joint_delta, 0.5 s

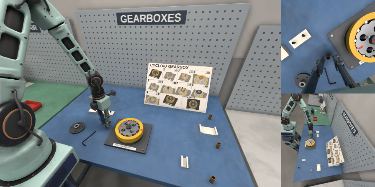R joints -16 34 -24 133 43 20 -28, 371 -34 45, 0 0 -100, -30 -96 0, 32. Torso joints 441. Base. Camera -81 -398 584, 80 25 -54, 28 -96 -3

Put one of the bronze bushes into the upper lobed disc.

R501499501500500500499476 B500500500
